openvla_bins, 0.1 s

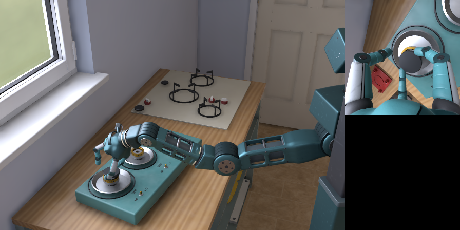R -231 186 1443, -41 70 58, 84 54 -5, 59, tips 0 -36 153, 34 19 153, -34 20 153. Base. Camera 1004, -1 -87 -49

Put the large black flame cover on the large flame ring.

127 130 130 128 128 128 78 128 128 128 128 128 128 128 128 128 128 128 128
